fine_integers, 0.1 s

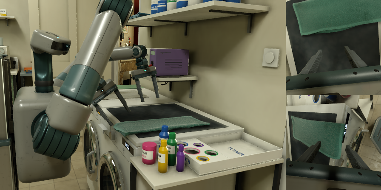R 366 100 130, 56 0 -83, -83 -1 -56, 90. L 599 279 166, 20 -20 -96, -98 -1 -20, 80. Base. Camera 23 -977 452, 38 90 -19, 92 -39 3
36588,9963,12996,-18951,18720,-5870,8996,59884,27914,16624,-21851,22089,-4468,8046,0,0,0

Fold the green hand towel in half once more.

36889,10127,7999,-18892,18686,-5782,8996,59983,27927,16556,-21856,22093,-4473,8046,1,-3,1
